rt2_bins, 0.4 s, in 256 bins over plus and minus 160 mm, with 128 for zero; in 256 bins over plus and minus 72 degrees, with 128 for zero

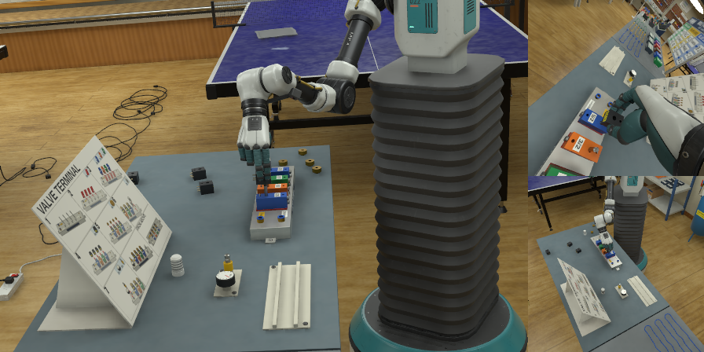R 615 -189 127, 1 0 -100, 86 51 1, 22, tips 14 28 124, 23 64 126, 7 65 126, -10 43 56, -22 42 51. Base. Camera 2030 821 795, -76 -54 -36, -55 83 -9

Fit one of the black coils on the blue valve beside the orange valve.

0 129 126 128 128 128 128 236 128 128 128 128 128 128 128 128 128 128 128 128 128 128 128 128 128 128
